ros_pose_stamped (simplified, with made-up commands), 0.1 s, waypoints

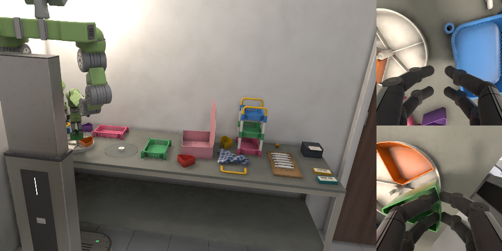R 358 66 894, -1 0 -100, -84 -54 1, 0, tips 18 -6 146, 18 7 146, -18 7 146, -18 -7 146. L 508 252 903, 0 -1 -100, 29 96 -1, 15, tips 18 15 147, 18 -16 146, -18 -16 146, -18 16 146. Base. Camera -1258 -826 1635, 93 10 -35, 13 -99 5
right_pose: {position: {x: 0.3580, y: 0.0665, z: 0.8943}, orientation: {x: 0.877, y: -0.480, z: -0.005, w: 0.002}}
right_gripper: {position: 0.0000}
right_thumb: {thumb_x: 0.0183, thumb_y: -0.0063, thumb_z: 0.1460}
right_index: {index_x: 0.0184, index_y: 0.0069, index_z: 0.1460}
right_middle: {middle_x: -0.0184, middle_y: 0.0068, middle_z: 0.1457}
right_ring: {ring_x: -0.0184, ring_y: -0.0066, ring_z: 0.1457}
left_pose: {position: {x: 0.5082, y: 0.2523, z: 0.9032}, orientation: {x: -0.147, y: -0.989, z: 0.005, w: 0.001}}
left_gripper: {position: 0.0151}
left_thumb: {thumb_x: 0.0184, thumb_y: 0.0155, thumb_z: 0.1468}
left_index: {index_x: 0.0184, index_y: -0.0156, index_z: 0.1464}
left_middle: {middle_x: -0.0184, middle_y: -0.0161, middle_z: 0.1463}
left_ring: {ring_x: -0.0184, ring_y: 0.0156, ring_z: 0.1462}
base: {forward: 0.0000, left: 0.0000, turn_left: 0.000}

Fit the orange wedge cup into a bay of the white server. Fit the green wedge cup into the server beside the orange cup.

right_pose: {position: {x: 0.3552, y: 0.0696, z: 0.8860}, orientation: {x: 0.879, y: -0.477, z: -0.008, w: 0.000}}
right_thumb: {thumb_x: 0.0184, thumb_y: 0.0098, thumb_z: 0.1374}
right_index: {index_x: 0.0184, index_y: -0.0158, index_z: 0.1326}
right_middle: {middle_x: -0.0184, middle_y: -0.0152, middle_z: 0.1335}
right_ring: {ring_x: -0.0184, ring_y: 0.0153, ring_z: 0.1335}
left_pose: {position: {x: 0.5101, y: 0.2664, z: 0.9030}, orientation: {x: -0.135, y: -0.991, z: 0.001, w: 0.002}}
left_gripper: {position: 0.0153}
left_thumb: {thumb_x: 0.0184, thumb_y: 0.0164, thumb_z: 0.1464}
left_index: {index_x: 0.0184, index_y: -0.0157, index_z: 0.1464}
left_middle: {middle_x: -0.0184, middle_y: -0.0165, middle_z: 0.1465}
left_ring: {ring_x: -0.0184, ring_y: 0.0155, ring_z: 0.1463}
base: {forward: -0.0005, left: 0.0006, turn_left: 0.000}
